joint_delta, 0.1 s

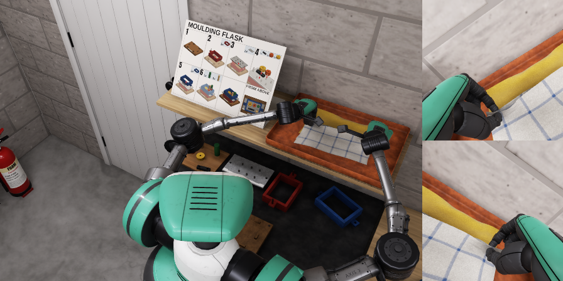R joints 109 41 -94 79 -108 48 -138, 688 -154 1205, 31 16 -94, 94 10 33, 0, tips 16 50 121, 16 65 124, 6 45 63, -10 43 56, -22 42 51. L joints 98 25 -76 82 45 -74 66, 662 43 1206, 34 -9 -93, -94 -10 -33, 0, tips 17 -40 123, 16 -56 124, 7 -45 62, -10 -43 56, -22 -42 51. Torso joints 309. Base. Camera -370 -382 2186, 53 47 -70, 63 -78 -4

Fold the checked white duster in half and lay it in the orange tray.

R497496498495494494500500t501508496i502488496m500499501r500500500l500500500 L497498499494495506500500t500489496i502513494m500501501r500500500l500500500 B500500500
